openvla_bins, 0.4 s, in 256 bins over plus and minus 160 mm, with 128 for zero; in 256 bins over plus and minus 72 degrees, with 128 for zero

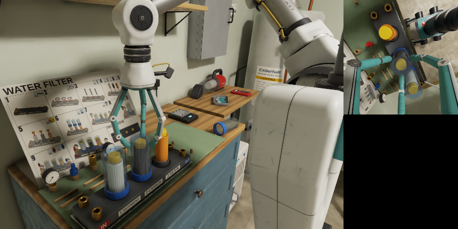R -81 67 569, -2 92 38, -4 38 -92, 53, tips 0 -32 199, 29 15 199, -28 19 200. Base. Camera 433, 2 -93 -38

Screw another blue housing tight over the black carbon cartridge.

138 102 128 128 124 126 113 128 118 128 138 135 128 119 132 128 128 128 128
